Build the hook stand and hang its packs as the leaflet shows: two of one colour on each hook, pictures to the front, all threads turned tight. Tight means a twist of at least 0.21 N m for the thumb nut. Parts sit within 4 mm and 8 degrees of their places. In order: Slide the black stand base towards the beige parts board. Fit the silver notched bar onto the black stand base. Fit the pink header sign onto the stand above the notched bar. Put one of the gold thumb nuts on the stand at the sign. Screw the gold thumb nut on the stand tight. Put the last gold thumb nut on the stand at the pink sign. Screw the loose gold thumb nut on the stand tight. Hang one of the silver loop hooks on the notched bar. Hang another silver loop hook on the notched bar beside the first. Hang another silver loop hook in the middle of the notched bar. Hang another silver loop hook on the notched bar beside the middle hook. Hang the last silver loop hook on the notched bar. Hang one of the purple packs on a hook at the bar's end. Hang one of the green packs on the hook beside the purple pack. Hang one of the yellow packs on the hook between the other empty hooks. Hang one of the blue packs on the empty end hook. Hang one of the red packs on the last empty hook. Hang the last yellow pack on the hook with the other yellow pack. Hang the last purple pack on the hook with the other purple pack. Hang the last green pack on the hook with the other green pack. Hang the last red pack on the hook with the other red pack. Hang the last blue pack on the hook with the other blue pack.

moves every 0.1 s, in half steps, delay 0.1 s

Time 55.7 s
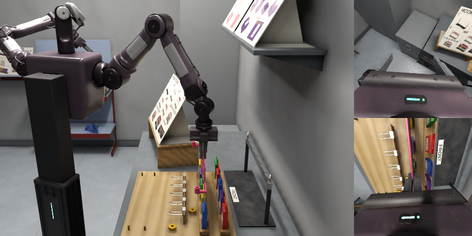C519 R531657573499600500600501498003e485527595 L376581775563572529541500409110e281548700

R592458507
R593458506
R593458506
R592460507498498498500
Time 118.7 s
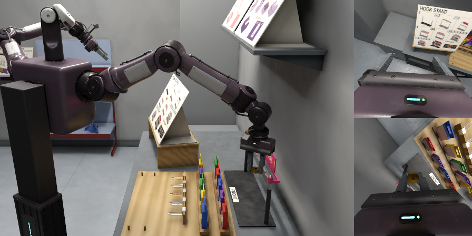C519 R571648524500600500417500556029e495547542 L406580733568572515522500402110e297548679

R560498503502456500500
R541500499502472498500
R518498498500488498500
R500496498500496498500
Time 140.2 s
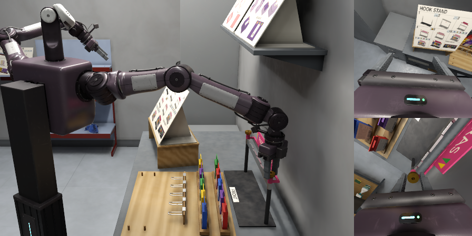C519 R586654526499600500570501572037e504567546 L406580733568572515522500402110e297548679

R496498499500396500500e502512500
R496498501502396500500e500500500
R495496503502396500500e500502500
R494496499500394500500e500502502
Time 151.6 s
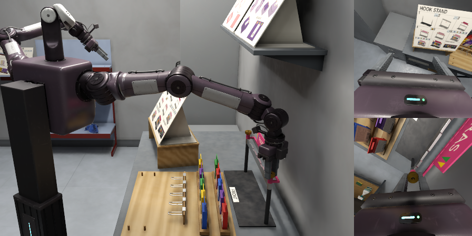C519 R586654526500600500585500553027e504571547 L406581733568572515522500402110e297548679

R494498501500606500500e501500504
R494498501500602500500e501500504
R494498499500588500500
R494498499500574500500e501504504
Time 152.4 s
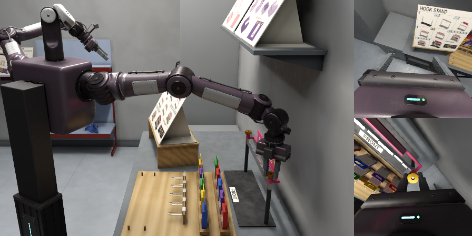C519 R586654526500600500577500436028e504570547 L406580733568572515522500402110e297548679

hold
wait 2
R496496501500496500513
hold
hold
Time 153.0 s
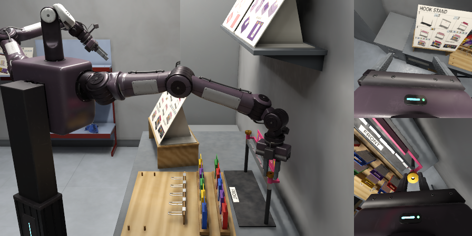C519 R586654526500600500581500442027e504571547 L406580733568572515522500402110e297548679

hold
hold
hold
hold
hold
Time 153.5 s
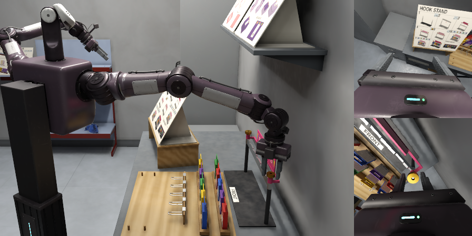C519 R586654526500600500582500443040e504571547 L406580733568572515522500402110e297548679

R494480499
R494464499500502498500
R489460506499504496500
R480466511499508496496
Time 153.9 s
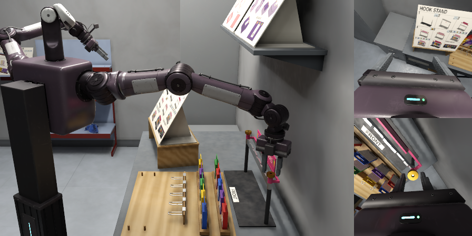C519 R586650526501600500581499442040e504568547 L406580733568572515522500402110e297548679

R469480519499510496500e488470482
R460490525499508496500e481470467
R455494528499508496500
R453496531499508496500
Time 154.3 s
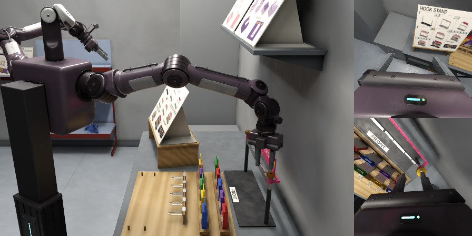C519 R579646531504600499578496437036e500560542 L406581733568572515522500402110e297548679

R452500535499508496500e470472455
R450500535501508496500e468464464
R448500536501508496500
R440506544500514492500
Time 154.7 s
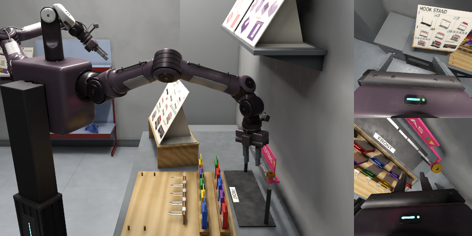C519 R571647537507600498574494433036e493553531 L406580733568572515522500402110e297548679

R433510549500520490500
R433514549501526485500
R437520548501528484500
R433526551503528485500
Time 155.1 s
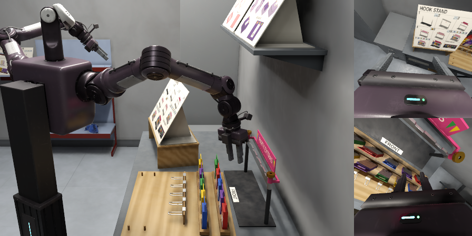C519 R556650549517599496560487421036e484549521 L406580733568572515522500402110e297548679

R428528556503526485500e485494487
R430528554505526485500e494506489
R438526546505526485500e502518489
R452520535503520487500e507518496
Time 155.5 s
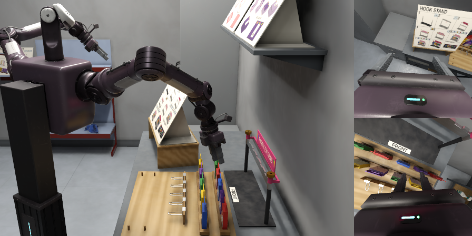C519 R541656560527596494541483410036e481549517 L406580733568572515522500402110e298548679

R466514522502512491500
R484506510502506498500
R495500503
hold
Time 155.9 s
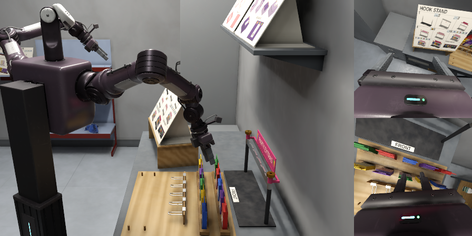C519 R536659565532594493532482407036e481551516 L406580733568572515522500402110e298548679

hold
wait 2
R498500498
R500500498
hold
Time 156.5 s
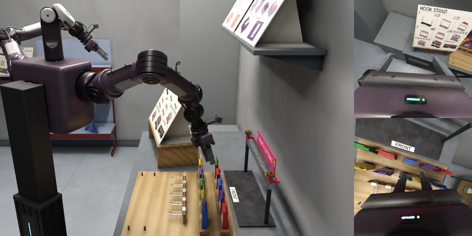C519 R536659565532595493532482407036e482552516 L406580733568572515522500402110e297548679

hold
hold
B502504500
B507514501
B515528501
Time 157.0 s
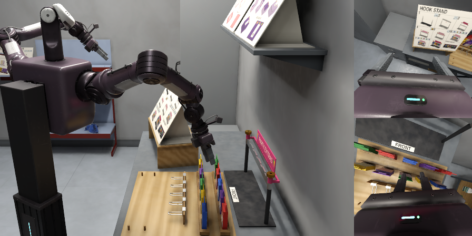C519 R536659565531595493532482407036e481552517 L406580733568572515522500402110e297548679

B521539502
B523544502
B522543502
B519536502
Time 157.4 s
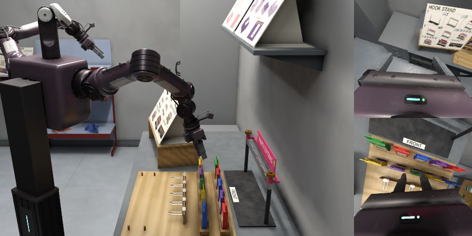C519 R528659578531595493533482407036e473552532 L398580746568572516522501403110e288548694

B513523501
hold
hold
hold
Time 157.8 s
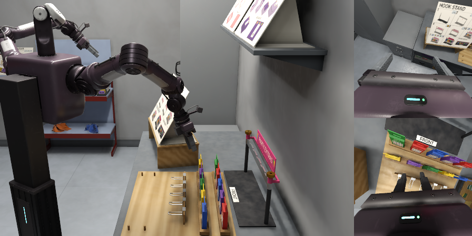C519 R519658593532594492533481407036e466551543 L387581761568571515523499403110e281548704

hold
hold
hold
hold
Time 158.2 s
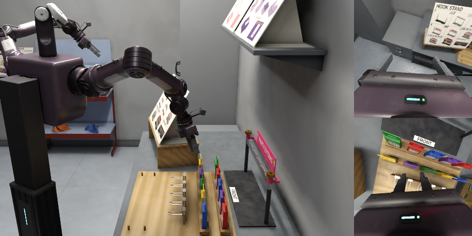C519 R521659590531595493533482407036e467552542 L390580758568572516523501403110e282548703

hold
hold
hold
R490514502503504497500
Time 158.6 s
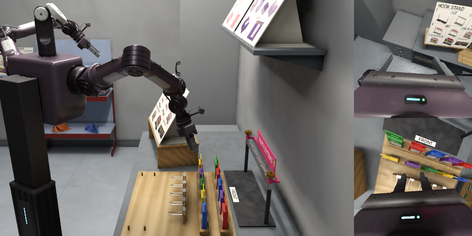C519 R521659592532595493533482407036e467552543 L389581759568572516523500403110e281548704

R478530513505510493500
R468548521508516488500
R458562523513522485500
R451570527517524482500
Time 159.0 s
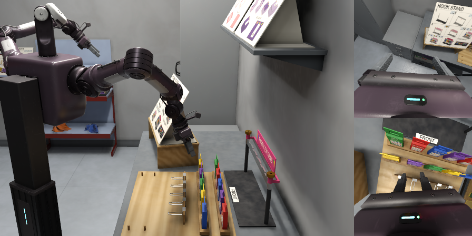C519 R517666594536593494525484405036e469554543 L389580759568572516523500403110e282548704

R446574526517524482500
R444570524517524482500
R445562522515520484500
R455544518512514489500
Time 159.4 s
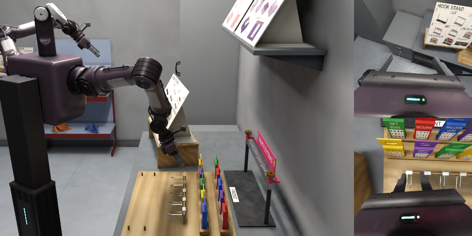C519 R506682600547588497505494400036e476565547 L389580759568572516523500403110e281548704

R470528511509510492500
R482512504
hold
R498500498
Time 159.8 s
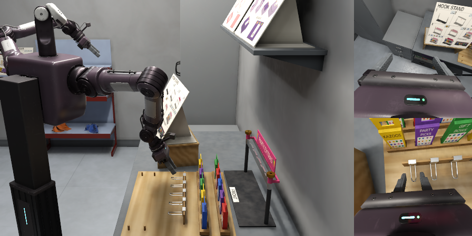C519 R499689602552585499497500400036e479572550 L389580759568572516523500403110e281548704

hold
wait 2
R500498500 L498500498
hold
hold
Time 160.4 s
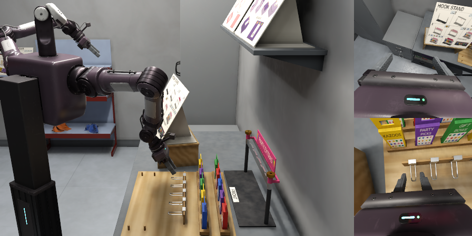C519 R499689603552585499497500400036e479572550 L389580759568572516523500403110e281548704

hold
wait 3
R508514498500502500500
R518528498
R524536497
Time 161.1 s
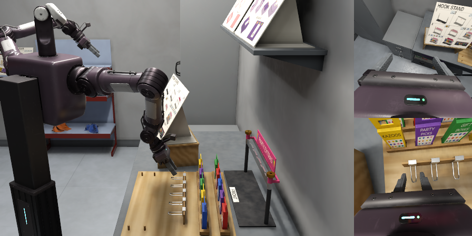C519 R500691603552585498497500400036e480573550 L389581759568572516523500403110e281548704

R526538496
R520532496
R512522497
hold
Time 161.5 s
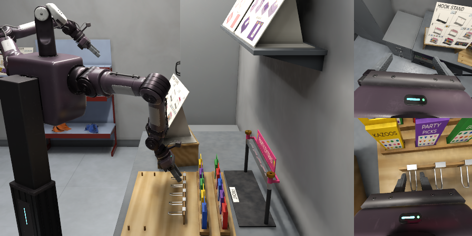C519 R506699602552586498496500400036e481578552 L389581759568572516523500403110e281548704

R500500498
hold
R500498498500502500475
hold
R498500500
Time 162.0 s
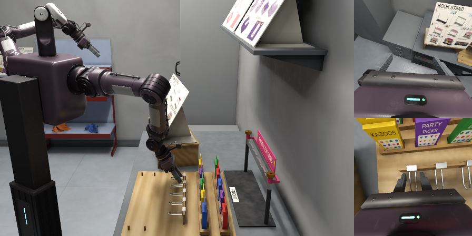C519 R506700602552586498496500400036e482579552 L389581759568572516523500403110e281548704

hold
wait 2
R498498498500500500492
hold
hold
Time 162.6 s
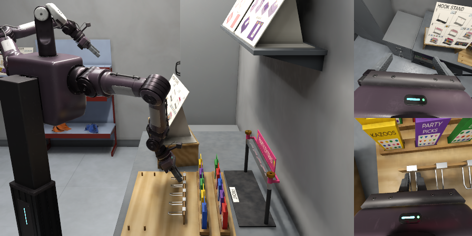C519 R506700602552586498496500400019e482579552 L389581759568572516523500403110e281548704

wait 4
R498478498
R500456498
R510434500
R525420503500498498500
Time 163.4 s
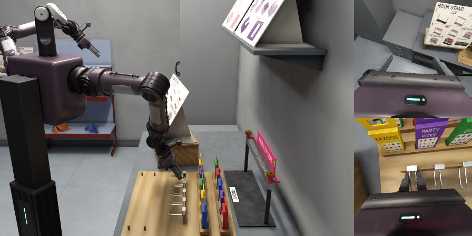C519 R506695602551586498496500400019e481576551 L390581759568572516523500403110e281548704

R542414507
R559414510
R576424510
R586436510500500500500
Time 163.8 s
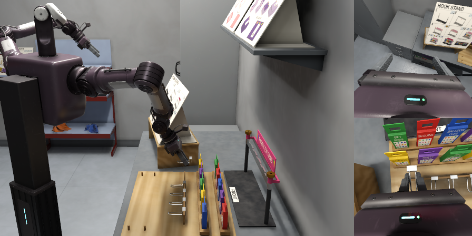C519 R515677604552585499497500400019e476566547 L389581759568572516523500403110e281548704

R595452512
R603464512
R603472512500498498500
R603474512
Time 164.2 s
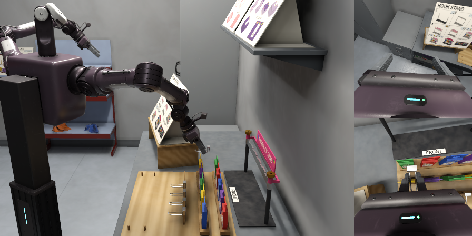C519 R536666607552586499497500400019e477567547 L389581759568572516523500403110e281548704

R603474512
R603474512500498500500
R601476511
R592480511
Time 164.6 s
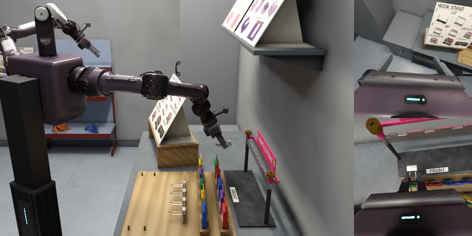C519 R560661611552586499499500400019e482578553 L389581759568572516523500403110e281548704

R571484507
R544488505
R519490502
R502494502
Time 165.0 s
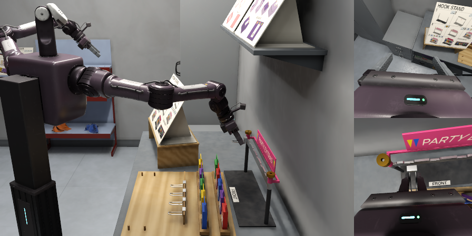C519 R577658613551586500499500400019e486588562 L390581759568572516523500403110e281548703

hold
hold
hold
hold
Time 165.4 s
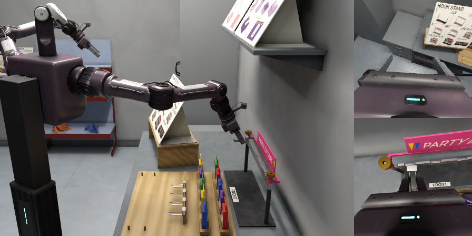C519 R577658613552585499499500400019e486588563 L389580759568572516523500403110e281548703

hold
hold
hold
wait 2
R496496499
